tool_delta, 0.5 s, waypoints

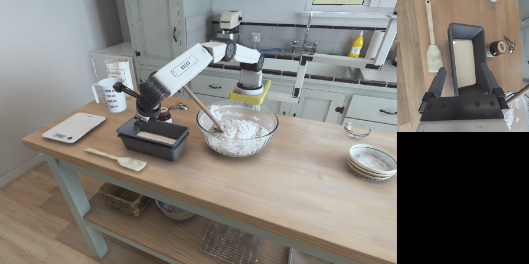R -191 370 655, -39 73 56, 36 -44 82, 67. Camera 542, -1 54 84, 100 2 0

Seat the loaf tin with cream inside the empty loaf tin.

R512526475498500499500
